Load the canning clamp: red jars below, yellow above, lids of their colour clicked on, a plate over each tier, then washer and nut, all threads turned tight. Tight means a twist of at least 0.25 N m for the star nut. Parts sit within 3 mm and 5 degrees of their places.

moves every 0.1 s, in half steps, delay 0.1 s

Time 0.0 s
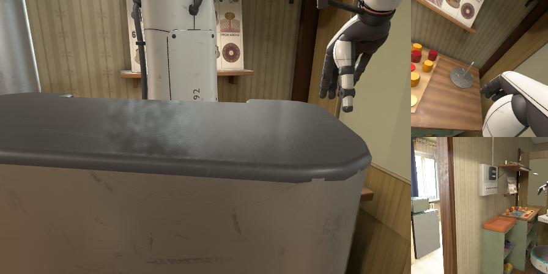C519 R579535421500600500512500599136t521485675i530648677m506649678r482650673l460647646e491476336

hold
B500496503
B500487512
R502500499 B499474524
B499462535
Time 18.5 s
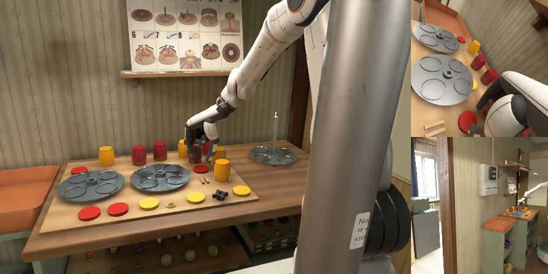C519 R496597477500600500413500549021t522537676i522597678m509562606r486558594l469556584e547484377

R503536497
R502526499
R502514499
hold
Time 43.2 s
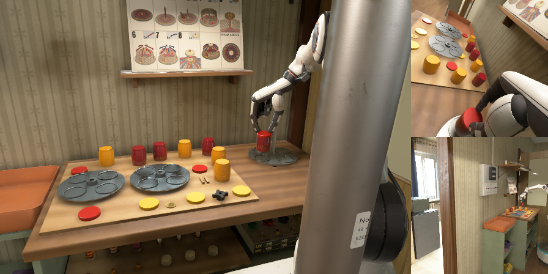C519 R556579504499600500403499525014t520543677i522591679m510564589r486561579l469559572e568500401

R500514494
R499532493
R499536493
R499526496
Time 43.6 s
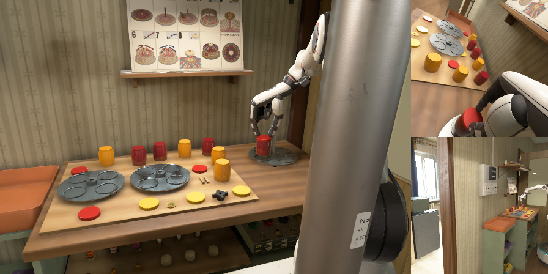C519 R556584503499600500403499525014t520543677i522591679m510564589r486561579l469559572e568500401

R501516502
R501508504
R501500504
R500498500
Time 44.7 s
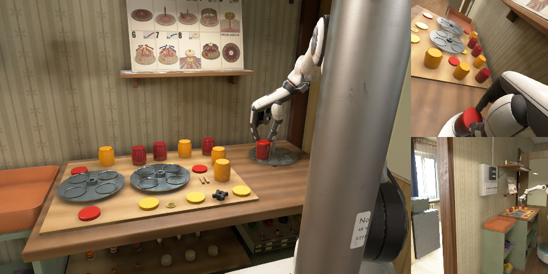C519 R556588504499600500403499525014t520542677i521591679m509563592r486560582l469558574e568502403

Rt501495499i500504499m500499512l501498506
Rt501495500l500499503
Rt500498500m499502505r500500503l500500502
Rm500500503
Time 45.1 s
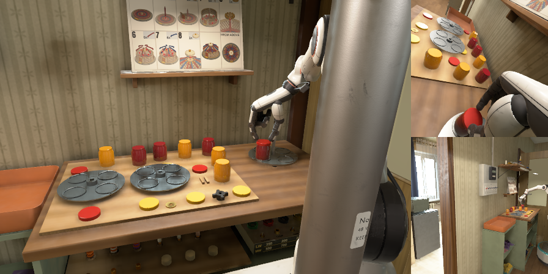C519 R556588504499600500403499525020t521538676i522596678m509562604r486557592l469556581e568502403

Ri500499500m500500502r500500502l501500503
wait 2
R500494497
R497490497
R490480495502502499500
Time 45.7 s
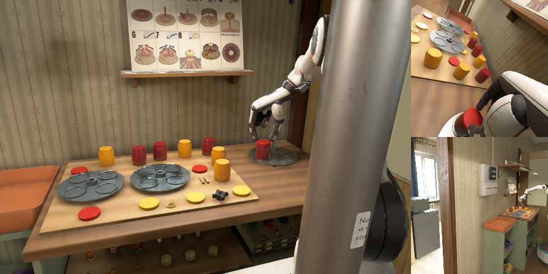C519 R556587504499600500403499525020t521538676i522595678m509562605r486557594l470556584e568501402

R480474489502504499500
R453476477500508500500
R429488467500514500500
R412496460500516500500
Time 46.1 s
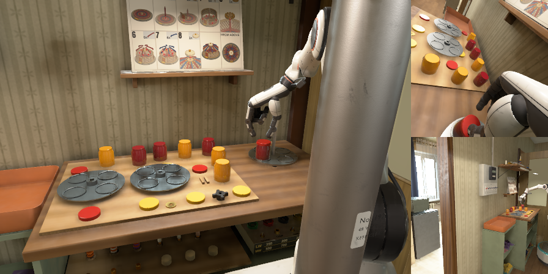C519 R549583501499600500405499530020t521538676i522595678m509562605r486557594l470556584e564495396

R407498457501516502500
R405500455501518502500
R404500454500518500500
R401502454500518500500
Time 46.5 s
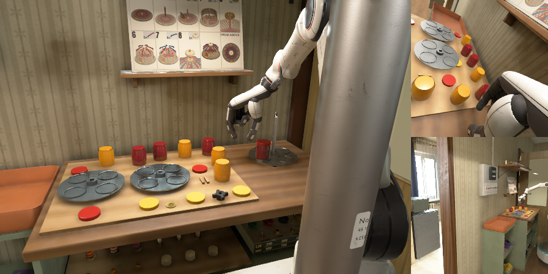C519 R528584492499600499410500543020t521538676i522595678m509562605r486557594l470556584e556486383

R404504457501518502500
R407506457501516502500
R415514460501516502500
R427536465501514502500
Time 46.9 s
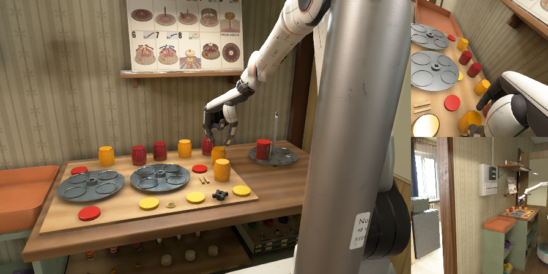C519 R508586483500600499416500554020t521538676i522595678m509562606r486557594l470556584e550482374

R444552472501510502500
R463550482501506502500
R480534489501504502500
R491518492
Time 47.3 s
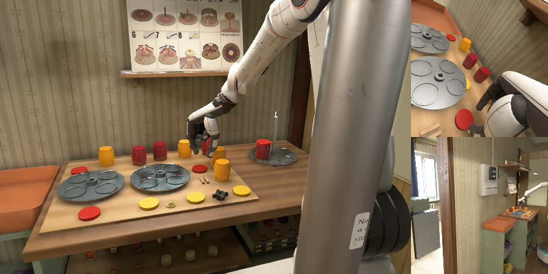C519 R497595478500600499420500560020t521538676i522595678m509562606r486557594l470556584e547482374

hold
hold
hold
hold
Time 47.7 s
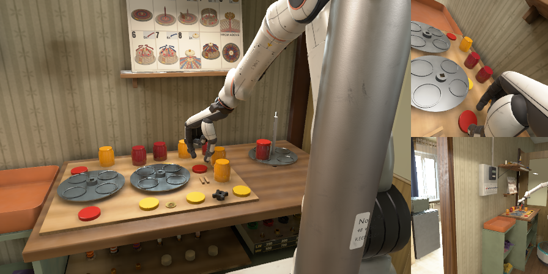C519 R496597477500600500420500561020t521538676i522595678m509562606r486557594l470556584e547482374

R503516500
R501534502
R503538500
R502526499
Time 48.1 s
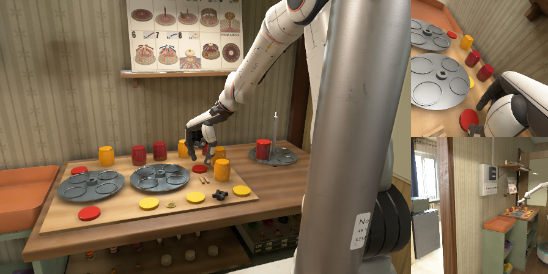C519 R496602477500600499421500561020t521538676i522595678m509562606r486557594l470556584e546484377

R502512499
hold
Rt500501500
Rt501507499i501493499m500500497r500500497l500500499
Rt501514497i501487497m500499495r500500496l500500496
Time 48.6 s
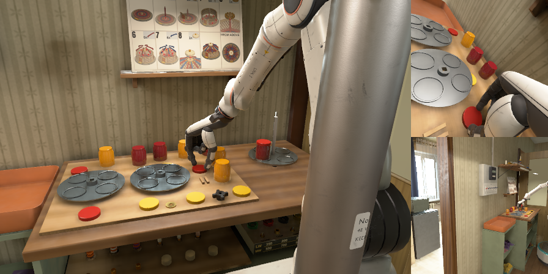C519 R496605478500600500420500561019t521538676i522595678m509562605r486557594l470556584e546484378

Rt501517496i502483496r500500496l501500496
Rt501516496i502485496m500500495r500500496l501501496
Rt501513497i502488497m500500495r500500496l501501497
Rt501515496i502486496m500500496r500500496l501501497
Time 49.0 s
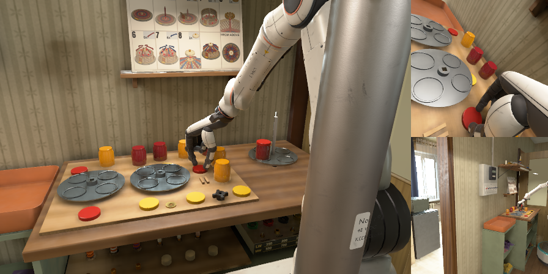C519 R496604478500600500421500561014t522541676i522591677m509561600r486557589l470556580e546484378

Rt501516496i502485496m500500496r500501496l500501497
Rm500500496r500501496l500501497
R502498499m500500496r499501496l500501497
Rm500501496r499501496l500501497
